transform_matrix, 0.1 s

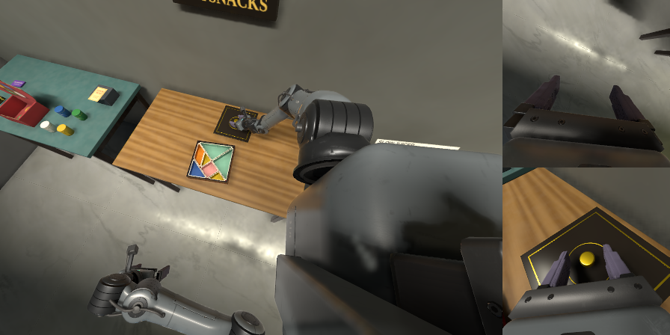R 345 -718 859, 62 -53 -58, -65 -76 0, 62. L 514 114 1049, 7 -6 -100, -100 -6 -7, 94. Base. Head -83 69. Camera 167 -55 1763, 4 -36 -93, -99 -12 0
right matrix: 0.437 -0.652 0.620 0.345 -0.377 -0.758 -0.532 -0.718 0.817 -0.001 -0.577 0.859; gripper: 0.062
left matrix: 0.051 -0.996 0.069 0.514 -0.997 -0.055 -0.062 0.114 0.065 -0.065 -0.996 1.049; gripper: 0.094
base: 0.000 0.000 0.000
head: -1.454 1.200

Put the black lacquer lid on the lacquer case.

right matrix: 0.438 -0.653 0.618 0.346 -0.376 -0.758 -0.534 -0.720 0.816 0.001 -0.577 0.854
left matrix: 0.051 -0.996 0.068 0.514 -0.997 -0.055 -0.063 0.113 0.066 -0.065 -0.996 1.049
